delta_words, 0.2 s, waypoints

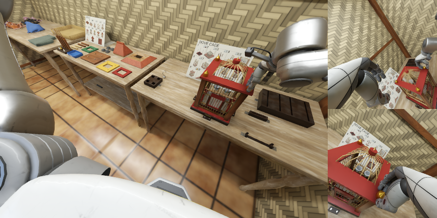R 379 304 383, 1 100 -1, 63 0 78, 23, tips 15 30 134, 26 70 136, 7 70 135, -11 47 60. L 37 3 519, 32 94 13, -87 34 -35, 42, tips 14 -22 134, 25 -80 135, 7 -80 135, -11 -80 131. Base. Camera 584, 0 77 64, 100 0 0

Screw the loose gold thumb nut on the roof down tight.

R right 1 up 3 near 1 ccw 23 tipleft 1 open 8t499496500i500505500m500505500r500499506 L near 1 open 1t500500500r500499500 B500500500
